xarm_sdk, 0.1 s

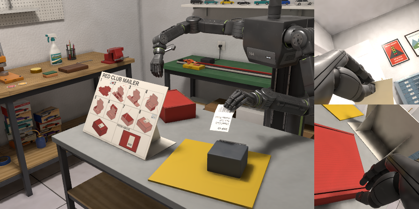R 537 -327 172, -8 9 -99, 75 66 0, 12, tips 13 27 105, 18 52 105, 3 52 105, -10 53 102, -23 54 92. L 591 300 199, 90 -7 -43, -43 -26 -87, 0, tips 12 -33 104, 17 -41 105, 3 -44 104, -11 -44 102, -23 -43 91. Base. Camera 1342 1177 645, -43 -83 -36, -88 47 -4
right.set_servo_cartesian([537.0, -326.6, 172.0, 179.9, -6.9, 131.0])
right.set_gripper_position(128)
right.move_thumb(12.6, 27.2, 105.0)
right.move_index(17.8, 51.8, 105.4)
right.move_middle(3.3, 52.1, 105.5)
right.move_ring(-10.3, 52.5, 102.4)
right.move_little(-22.8, 54.0, 91.9)
left.set_servo_cartesian([590.9, 299.7, 198.9, -116.2, -15.3, -86.9])
left.set_gripper_position(0)
left.move_thumb(12.5, -33.2, 103.5)
left.move_index(17.3, -40.7, 104.9)
left.move_middle(3.1, -43.9, 104.1)
left.move_ring(-10.5, -43.9, 101.6)
left.move_little(-22.6, -43.0, 91.4)
base.move(0.0, 0.0, 0.0)

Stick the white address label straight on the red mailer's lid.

right.set_servo_cartesian([537.1, -326.6, 172.0, 179.9, -6.9, 131.0])
right.set_gripper_position(129)
right.move_thumb(12.7, 27.2, 105.0)
right.move_index(17.8, 52.0, 105.4)
right.move_middle(3.3, 52.3, 104.9)
right.move_little(-22.9, 54.2, 91.9)
left.set_servo_cartesian([583.0, 227.9, 200.3, -116.3, -16.3, -92.4])
left.move_thumb(14.5, -48.2, 97.5)
left.move_index(16.3, -28.2, 98.9)
left.move_middle(3.7, -40.8, 102.3)
left.move_ring(-10.5, -42.5, 101.1)
left.move_little(-22.7, -43.2, 91.1)
